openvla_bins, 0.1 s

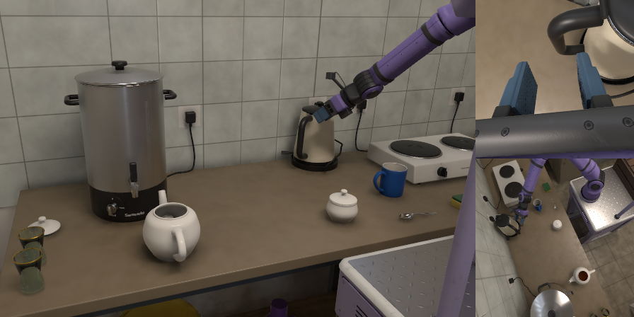R 288 -146 1472, -65 47 59, 57 -22 79, 46. Camera 611, 2 -93 -36

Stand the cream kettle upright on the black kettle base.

130 126 126 128 128 128 126
